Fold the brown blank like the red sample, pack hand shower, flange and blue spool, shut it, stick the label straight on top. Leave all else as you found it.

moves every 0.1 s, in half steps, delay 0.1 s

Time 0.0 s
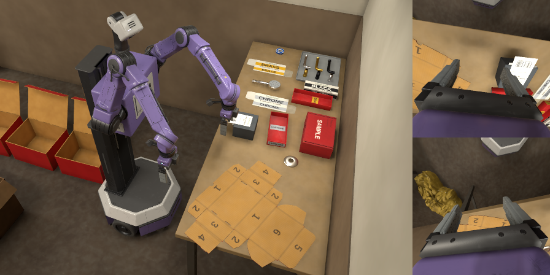C548 R465825500500600500535500594094e422722553 L531820564500600500535500594094e483738628

hold
R500496500 L500496500
R500488500e500488500 L500488500e500488500
R500474500e500474500 L500474500e500474500
R500458500e500458500 L500458500e500458500
R498446500e498450502 L500444500e498448500
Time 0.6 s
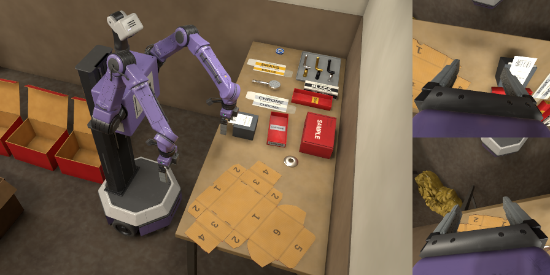C548 R465824500500600500535500594094e422720553 L531819564500600500535500594094e483736628

R498436500e494446505 L500436500e498444502
R500438500e496446502 L500438500e498444502
R500442500e498446500 L500444502e500446502
R500448500e500446498 L500448500e500446500
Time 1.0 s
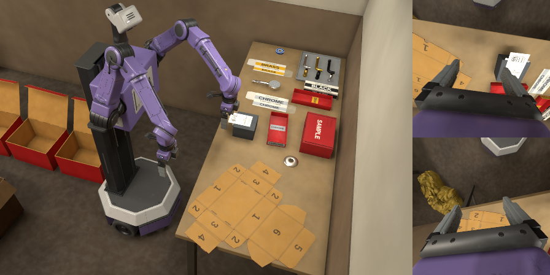C548 R465814500500600500535500594094e421711554 L531808564500600500535500594094e483727628

R500448500e500446500 L500448500e500446500
R500448500e500446500 L500448500e500446500
R500446500e500446500 L500446500e500446500
R500444502e498446500 L500444500e500446500
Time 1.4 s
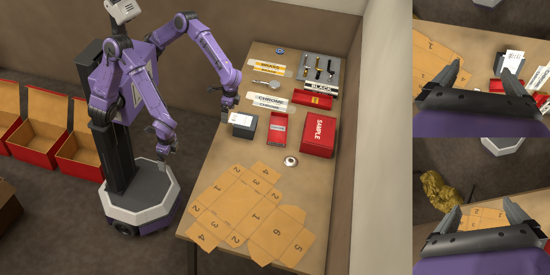C548 R465805500500600500535500594094e421702554 L531799564500600500535500594094e483718628

R500446502e500446500 L500444500e500446500
R500446500e500446500 L500446500e500446500
R500448500e502446500 L500448500e500446500
R500446500e500446500 L500448500e500446500
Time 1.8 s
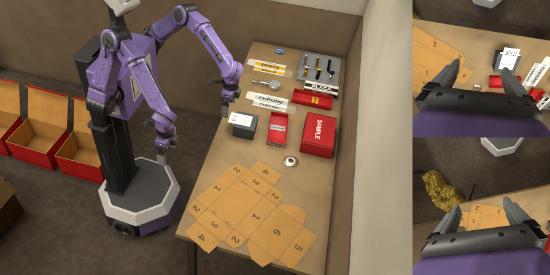C548 R465795501500600500535500594094e421693554 L531790564500600500535500594094e483709628

R500446500e500446500 L498448500e500446500
R500452500e504448498 L498452500e502448500
R500464500e508452495 L500464500e502454498
L500480502
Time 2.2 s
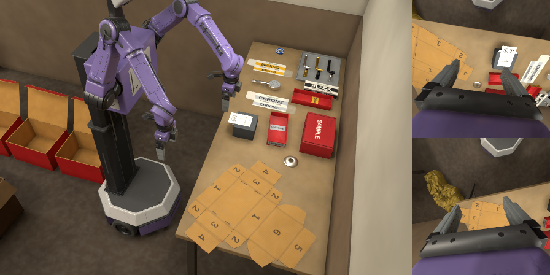C548 R465786500500600500535500594094e421684554 L530781564500600500535500594094e483700628

hold
L500498500
R500498500
hold
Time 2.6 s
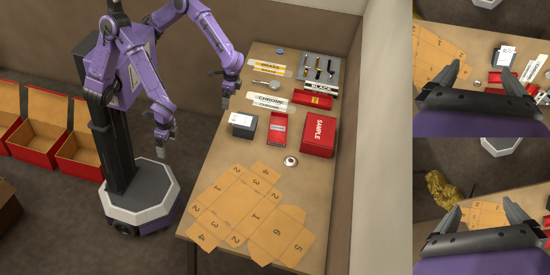C548 R465784500500600500535500594094e422680553 L531779564500600500535500594094e483696628

hold
hold
B500500493
B500500478
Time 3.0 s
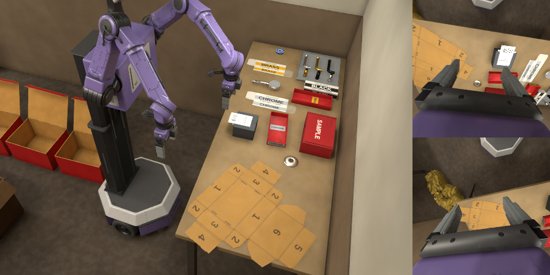C548 R465784500500600500535500594094e422680553 L530779564500600500535500594094e483696628

B500500459
R496500496 L498500496 B500500444
L495498492 B500500433
B500500429
